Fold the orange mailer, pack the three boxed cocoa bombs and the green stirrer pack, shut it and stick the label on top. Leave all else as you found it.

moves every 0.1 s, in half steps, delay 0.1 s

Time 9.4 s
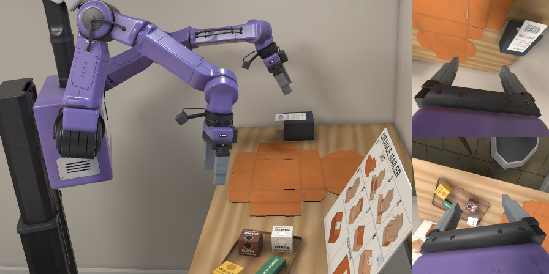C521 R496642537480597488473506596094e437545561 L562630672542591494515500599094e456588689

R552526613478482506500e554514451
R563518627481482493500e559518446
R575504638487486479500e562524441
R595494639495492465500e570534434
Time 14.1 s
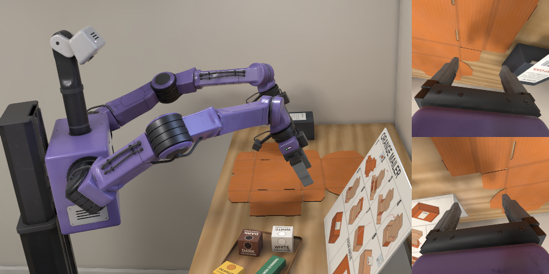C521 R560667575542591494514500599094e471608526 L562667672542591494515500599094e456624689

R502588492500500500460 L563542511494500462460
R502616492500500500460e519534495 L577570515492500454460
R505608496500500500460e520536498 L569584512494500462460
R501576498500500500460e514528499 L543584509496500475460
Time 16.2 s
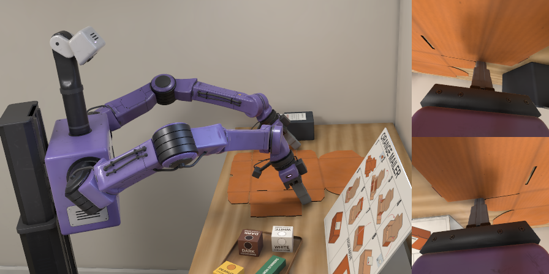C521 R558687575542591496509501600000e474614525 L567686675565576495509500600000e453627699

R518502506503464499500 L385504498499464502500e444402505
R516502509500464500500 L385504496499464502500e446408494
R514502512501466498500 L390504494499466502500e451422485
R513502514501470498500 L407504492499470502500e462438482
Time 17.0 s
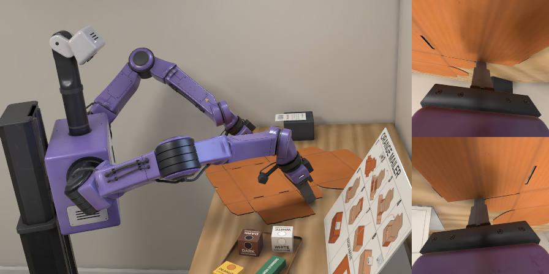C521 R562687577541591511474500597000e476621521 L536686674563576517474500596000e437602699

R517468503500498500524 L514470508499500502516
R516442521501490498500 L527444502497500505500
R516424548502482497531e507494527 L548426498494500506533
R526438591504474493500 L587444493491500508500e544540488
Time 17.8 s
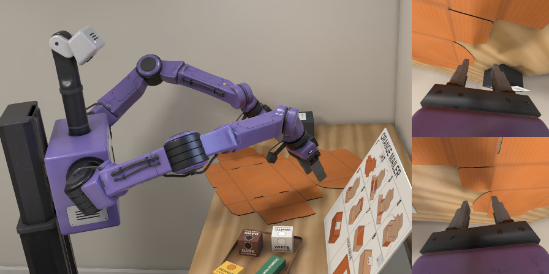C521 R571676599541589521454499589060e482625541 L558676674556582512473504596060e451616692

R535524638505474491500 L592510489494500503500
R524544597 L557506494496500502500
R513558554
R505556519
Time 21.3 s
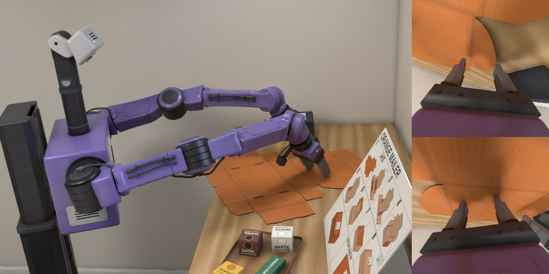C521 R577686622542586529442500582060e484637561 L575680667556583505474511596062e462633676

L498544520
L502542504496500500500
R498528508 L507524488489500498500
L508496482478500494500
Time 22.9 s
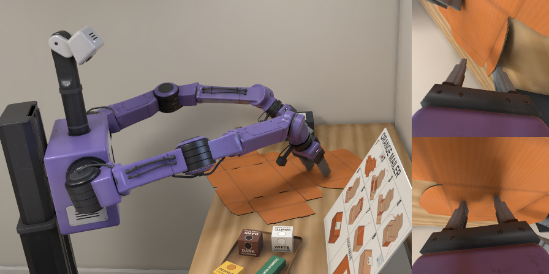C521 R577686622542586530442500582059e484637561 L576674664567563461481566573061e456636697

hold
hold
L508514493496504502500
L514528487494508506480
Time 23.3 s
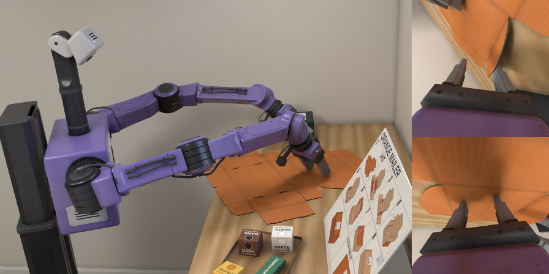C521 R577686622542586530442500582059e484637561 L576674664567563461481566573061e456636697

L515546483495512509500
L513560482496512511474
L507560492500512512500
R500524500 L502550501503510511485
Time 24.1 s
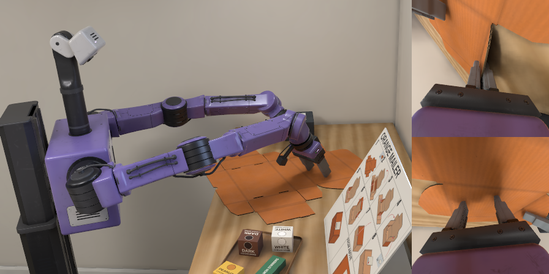C521 R577685621541587529442500582060e484636560 L577685663556569454481565574009e462646685

R432468470502506497500e494426388
R419476464503508495500e483426390
R401484463505510491500e468420389
R377492461507512488500e451412389
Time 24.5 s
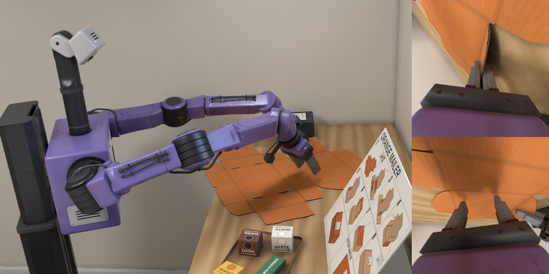C521 R565680616545585528446501584060e481623541 L577685663556569454481565574009e462646685

R355498460509512484500e437408394
R342500457510512483500e427412407 L500500500
R341502456513514482500e424424419
R343506455512514484500e430442429
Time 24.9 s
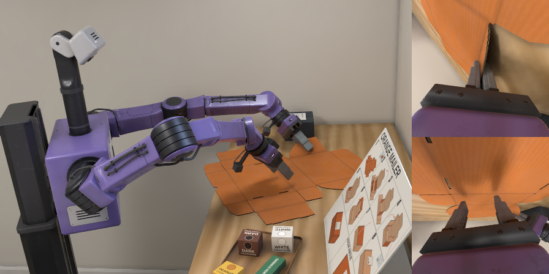C521 R540680609556578529452501588060e471608525 L577685663557569454481565574009e462646684

R363518462509510489500e448464447
R385532470e468484460
R427536483501502498500
R464534491
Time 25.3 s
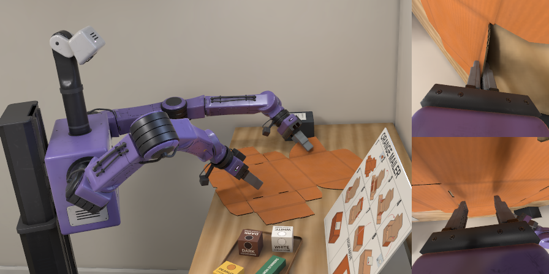C521 R520684604561573530456500590060e464604517 L577685663557569454481565574009e462646684

R488530497
R497530498
R498528499
hold
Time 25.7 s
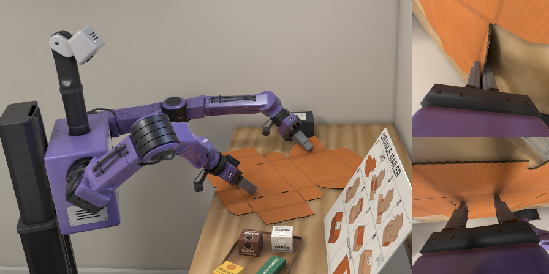C521 R519685604562572531456500590060e464605517 L577685663557569455481565574009e462646684

hold
hold
hold
L502486497503504490500
L500470496505506480500
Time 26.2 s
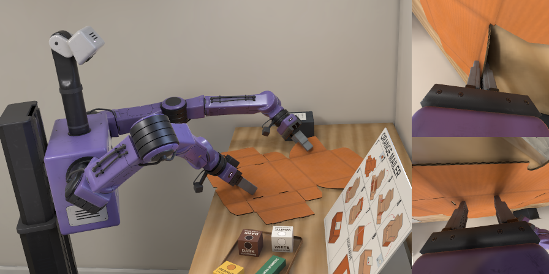C521 R519685604563571531456500590060e464605517 L577685663557568454481565574009e462646684

L491450495501510466500
L481440496495514458500e451486613
L468430495486522448500
L457422494483532442500
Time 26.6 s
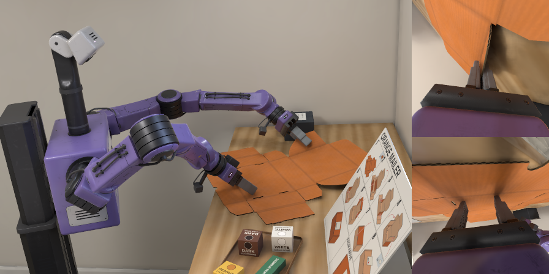C521 R519685604563571531456500590060e464605517 L575678662565559452495566575009e457641698

L444418493484544435500
R498528499 L433420491491552432500
L421426489502558432500
L410434487515560430500
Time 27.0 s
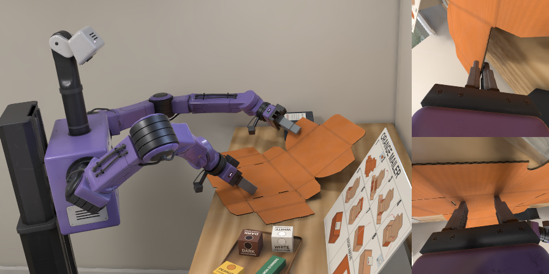C521 R519685604563571531456500590060e464605517 L567665661569531434534566567010e447650713

L398446485530558429500
L390460482544554428500e457526538
L385476479556546428500e446512545
L383492478564536429500
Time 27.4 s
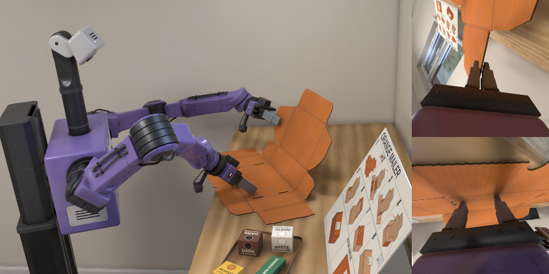C521 R519685604563571531456500590060e464605517 L548654658552518416579528555010e437657722

L385510479569524429500
L389524480568514431500
L397536482565506431500
L406546482559500435500
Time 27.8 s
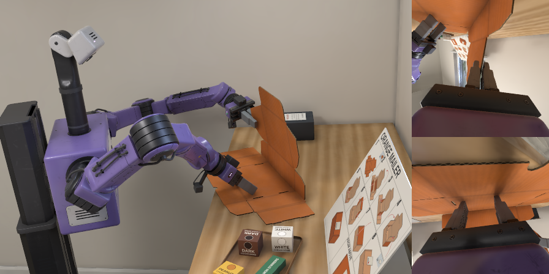C521 R519685604563571531456500590060e465605517 L528655655551530419586474545010e423655732

L418552485548494438500
L429554487536492442500
L446550489526494451500
L463538492517496463517
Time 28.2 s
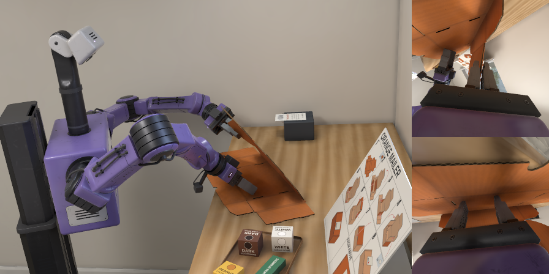C521 R519685604563571531456500590060e465605517 L515663653565529430567434535009e408654737

L492510498499500490500e488512500
L523480504479504520523
L555452513457506549500
L575438523441502565516
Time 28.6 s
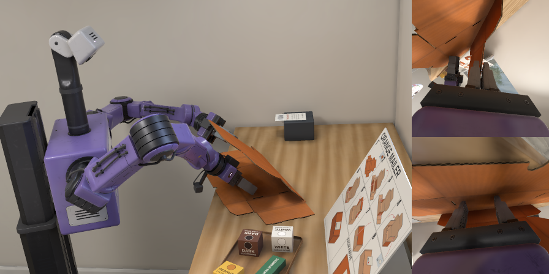C521 R519685604563571531456500590060e465605517 L513664653567525430564432537032e408656737

L581436531432492569500
R498524499 L579446539430482566506
R498508499 L565462547431470555500
R498490499494498506500 L545478549439462545500
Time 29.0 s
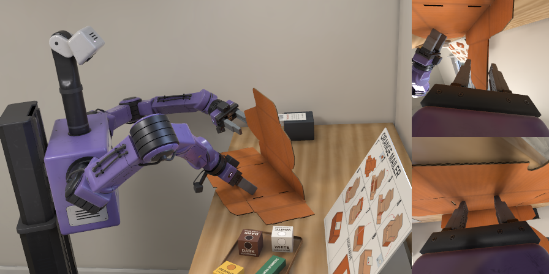C521 R519685604563571531456500590060e464605517 L524655657561522424579472555042e416655735

R494482499486484508500 L512496530463458543500
R491476499478466510500e482486492 L482506503488462544500e472432512
R487476499470454512500e486494488 L463512481508464546504e481414505
R483480497465444517500 L466526467516462553500e507414492
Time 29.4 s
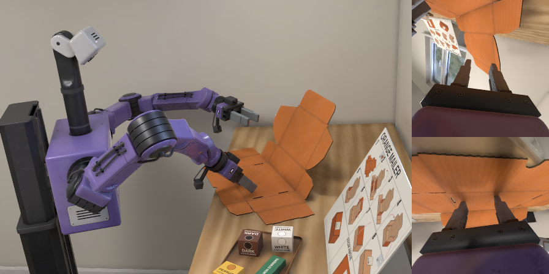C521 R518683604556577531446505584060e462603516 L528653662572524435565510575046e414646736

R481484496460438516500 L481536461519458559500
R474488497457430519507 L497544454522454566504
R468490495454424520500 L510548450524450570500
R460494493450420522508e525516517 L518552446526446575504
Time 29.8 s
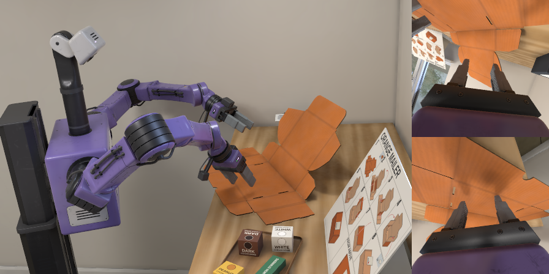C521 R514680603538588528420515558067e463604515 L525659655571555455541520589050e423632731

R458496492449418521500e529514530 L519552444528446576500
R458502489449418521508 L519552444527446578504
R458506489450420522500 L514552444527446578500
R462522490459434518500 L513556443524452570500e602468332
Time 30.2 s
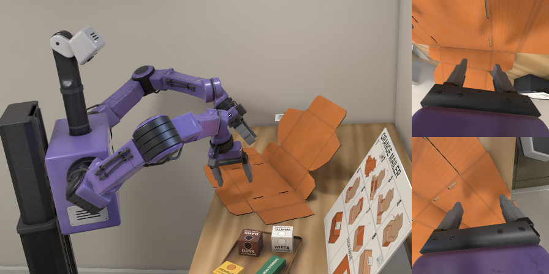C521 R508679601517598513402515511084e467606520 L528668646548586485503516599058e443618709

R467542493475460511500 L513566438521460559500e589504343
R478548494488482505500 L512578444515472541500
R488536497 L509588457
L506578473502494508503
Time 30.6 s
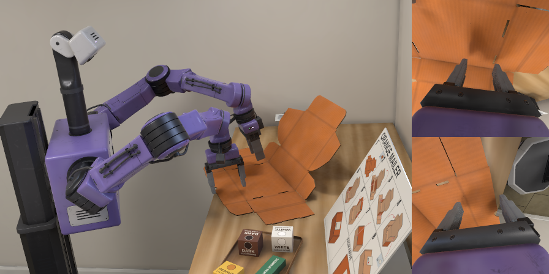C521 R503685600508600502401508486084e469607524 L530677638521598502479502598058e454619690

L502558489
L499536497
L500528500
L500528500
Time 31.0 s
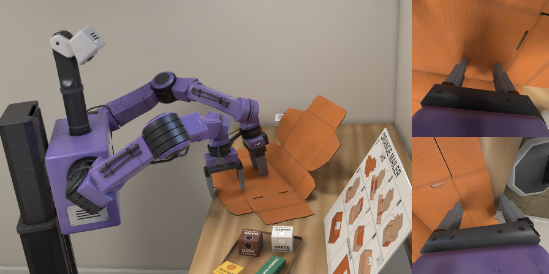C521 R502686600508600501401508485084e470607524 L531687634517598504477500597061e457622685

hold
hold
hold
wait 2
R508502502
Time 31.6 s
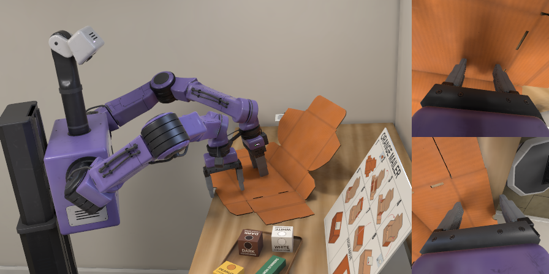C521 R502686600509600501401509485084e470607524 L531687634518598504477500597061e457623685

R508504502
hold
hold
hold
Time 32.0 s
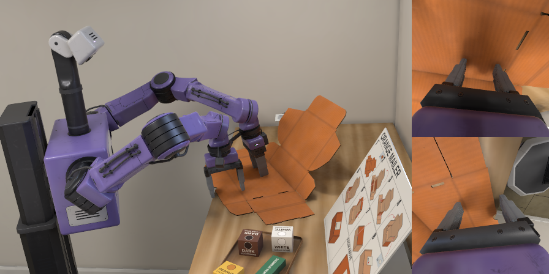C521 R502687600509600501401509486084e470608525 L531687634518598504477500597061e457623685

R511506497
R519508495
R527508497
R530506501502500501500
R526502503511500502500
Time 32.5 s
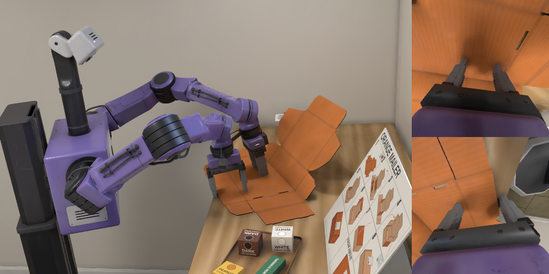C521 R505687600508600501401508485085e471609525 L531687634518598504477500597061e457623685

R519498504524498502500e501532454
R516496505539494504500
R515492506546488504500
R514490512540476503500
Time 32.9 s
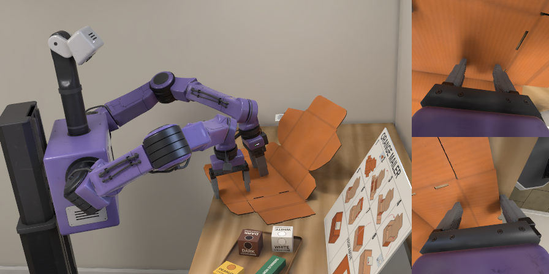C521 R506687600504598518402507483086e471615516 L531687634518598504476500597061e457623685

R513488517528468495500
R514480515509474480500
R516468509497490466500
R517454503487506455500e475452507
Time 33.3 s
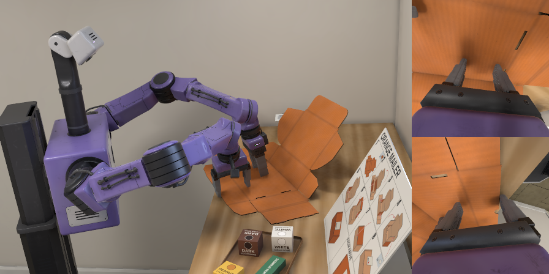C521 R507685602505595529405514471084e470619511 L531687634518598504476500597061e457623685

R514444499480516454500e475440520 L500528500499502502500
R521440500478520462500
R533442503478520474500
R560460507482516487500
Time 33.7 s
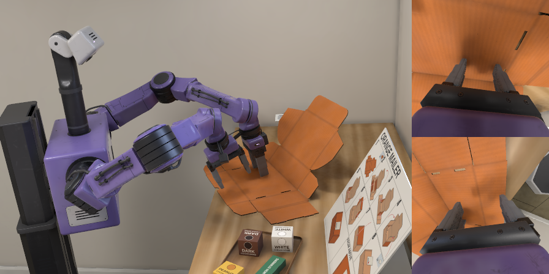C521 R509675602531594518409534475084e466610513 L531687634518598504476500597061e457623685

R583482509485510498490
R587502509491506504500
R575512506495502504482
R556520503e524522519
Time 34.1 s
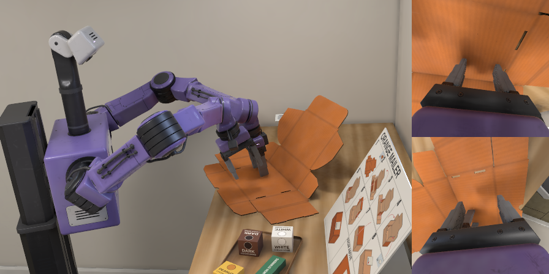C521 R522672603533594508408534479058e469606524 L531687634518598504476500597061e457622684

R541528501500500500486
R531534499
R520532498
R502514489
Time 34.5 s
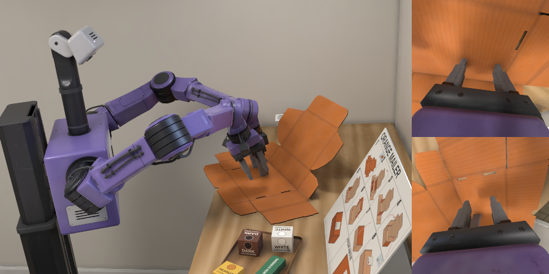C521 R528676603533594508408534479044e472610526 L531687634518598504476500597061e457622685

R485488482
R469468470500500504500
R463458460498500508500
R470454448
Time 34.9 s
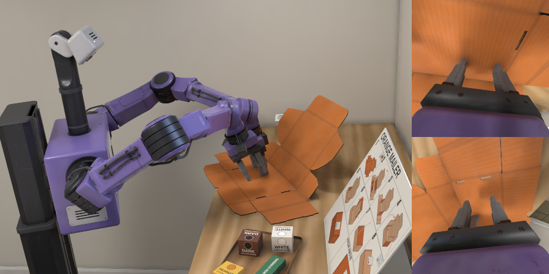C521 R523672599532594508408533479044e469607521 L531687634518598504476500597061e457622684

R478454439e465498440
R479462425
R469474417501498505474
R450492415514496520500
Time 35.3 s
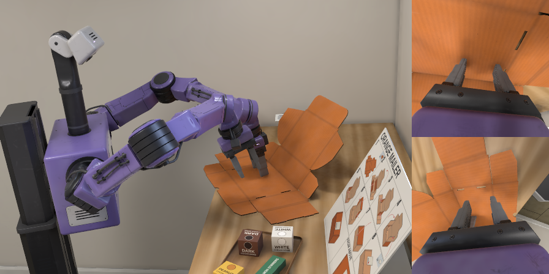C521 R519665587530595508408531478040e462608510 L531687634518598504476500597061e457623685

R432506419527492537460
R425514426537490544500
R432514438535490543500
R454510460524494530500
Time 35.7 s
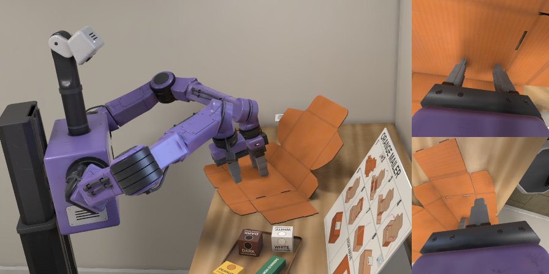C521 R507666574510596525404516478000e453618493 L531687634518598504476500597061e457623685

hold
hold
hold
hold
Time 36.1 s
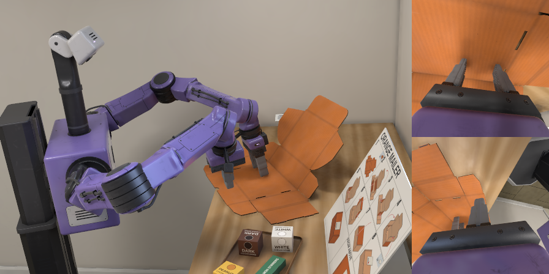C521 R504667572503595530403511477000e451621490 L531687634518598504476500597061e457623684

hold
hold
R493514535498504492511
R484526572497510482525e518484520
R474538608496514470500
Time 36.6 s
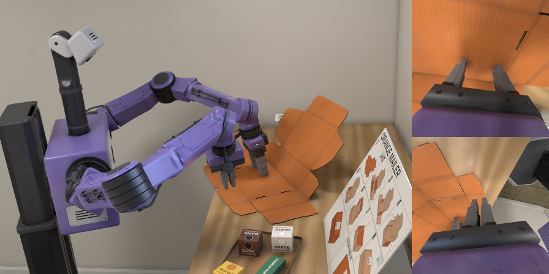C521 R502668576507595529403514479025e452620491 L531687634518598504476500597061e457623685

R469542625497516466514
R467544633497518461500
R466546635497518461507e545416618
R468548632496518459500e543414645
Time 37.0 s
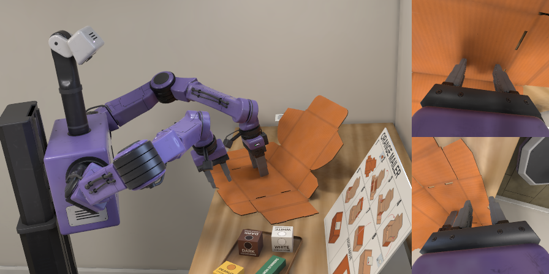C521 R498674594527593525406531487046e457613499 L531687634518598504476500597061e457622685

R473552623498518460500
R480550606497516461500
R489546586498514467500
R504542558499510478500
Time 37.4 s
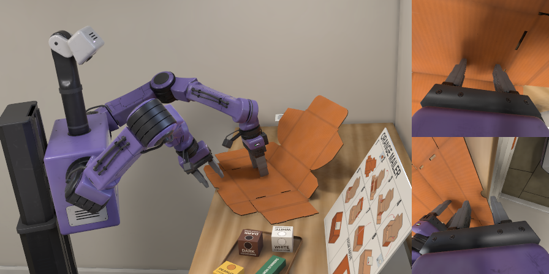C521 R493682614550585519414551495046e463599525 L531687634518598504476500597061e457623684

R518540533
R524534514
R524524507e518518508
R520508505
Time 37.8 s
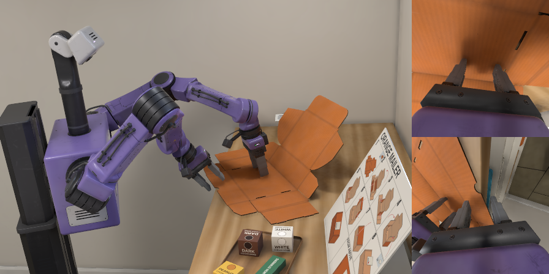C521 R495688619556581517418557498046e465597541 L531687634518598504476500597061e457623684

R517494503
R516478500
R516468496501498498500
R524458482503486488500
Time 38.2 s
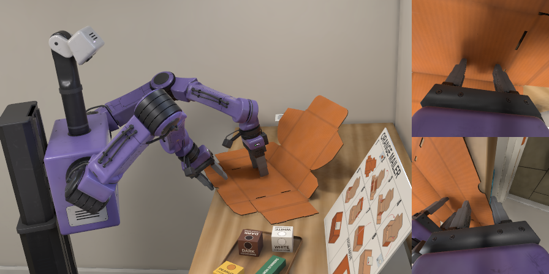C521 R497686620556581517418557497047e465598539 L531687634518598504476500597061e457623684

R536454466502476480500
R549454447497478485500
R559458437494486499500e486520409
R568468438492492525500e496536412
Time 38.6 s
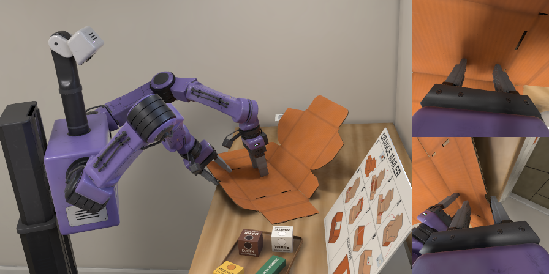C521 R502678613559577523423563488047e463598526 L531687634518598504476500597061e457623684

R578474441492492546500e510550427
R582478446480492551500e521538473
R583480453467492541500e526518520
R576488472468494523500e528506544
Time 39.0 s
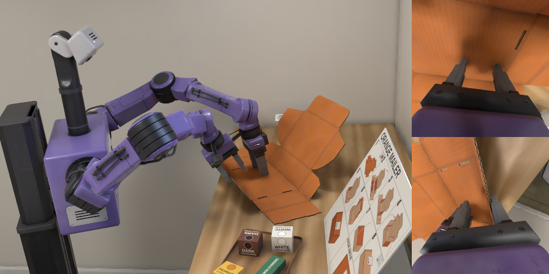C521 R512675604540590519412543481047e464604517 L531687634518598504476500597061e457623684

R571496493480496511503
R569508505
R568520507497500501493
R557528505
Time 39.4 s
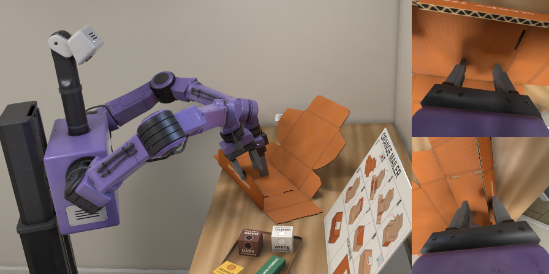C521 R524674603532594510409533475045e469606525 L531687634518598504476500597060e457622684

R541528501
R516512493
R493492480
R477472468497500501500
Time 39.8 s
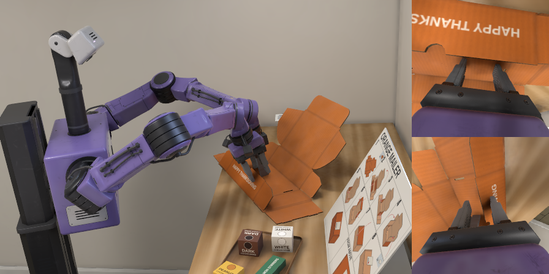C521 R527676602532594510409533475044e470607525 L531687634518598504476500597060e457622684

R470462457497500505500
R474454445e467490449 L499528502
R482454436e465496440
R481460424e460504430
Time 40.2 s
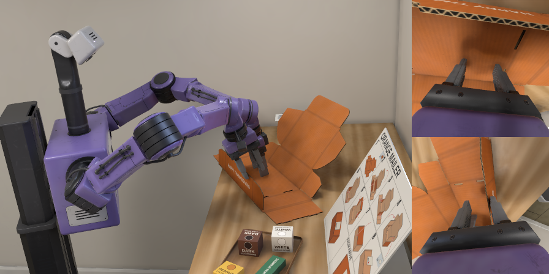C521 R523670595530595509409532474044e466605520 L531687634518598504476500597060e457622684

R472472417501500505474e456512421
R451492414512498519500e452536403
R434506415526494536460
R427514423534490545482
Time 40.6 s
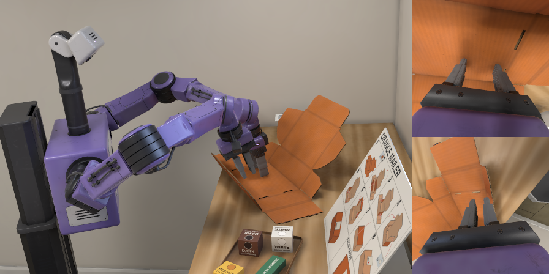C521 R517665582526596512407528475004e460607507 L531687634518598504476500597060e457622684

R433514436534490545500
R454510460523492532500
hold
hold
